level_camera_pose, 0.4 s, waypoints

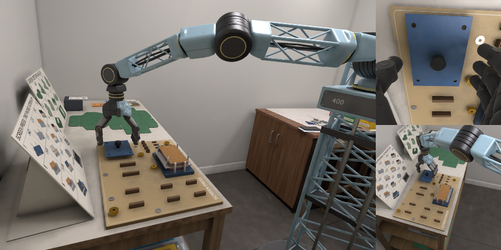R -265 402 907, 2 100 1, 92 -3 39, 119, tips 0 -72 176, 30 70 178, 0 70 178, -30 70 178. Camera 472, 3 32 95, 100 -9 0
R434600477502600501592497539119t500500500i500500500m500500500r500500500

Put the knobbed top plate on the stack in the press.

R433609477502600501592498539119
